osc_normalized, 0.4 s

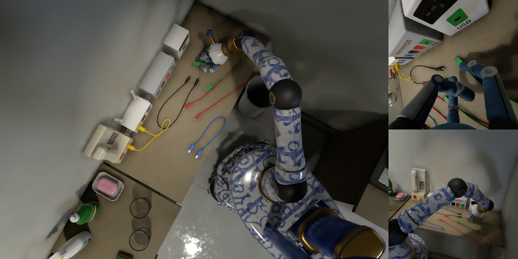R 656 -93 48, 36 58 -73, -39 -62 -68, 34, tips 0 29 102, 20 11 146, -20 11 147. Base. Camera 332 203 1360, 9 -7 -99, -64 -77 -1

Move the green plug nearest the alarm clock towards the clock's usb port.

[0.072, 0.026, -0.165, -0.044, 0.024, -0.020, 0.53, 0.000, 0.000, 0.000, 0.000, 0.000, 0.000, 0.000, 0.000, 0.000, 0.000, 0.000, 0.000]
